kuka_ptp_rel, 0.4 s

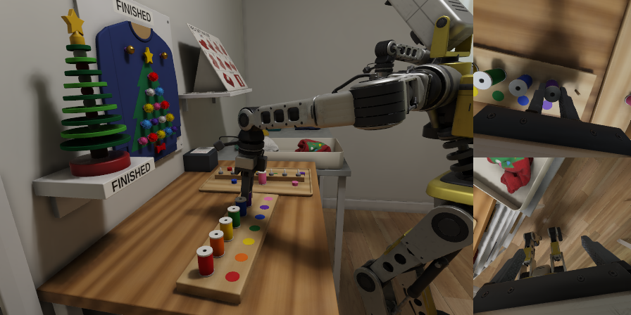R joints 115 48 -86 126 -63 98 -99, 306 -151 245, 0 0 -100, 0 -100 0, 110. L joints 93 108 -101 101 -96 76 -150, 274 584 58, 10 7 -99, 60 -80 0, 26. Torso joints 381. Base. Camera -279 989 356, 80 -54 -27, -58 -82 -5

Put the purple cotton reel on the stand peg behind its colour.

L: PTP_REL {A1 0.03, A2 0.04, A3 0.06, A4 0.06, A5 -0.02, A6 0.01, A7 0.02}
L: GRIP(40.2)
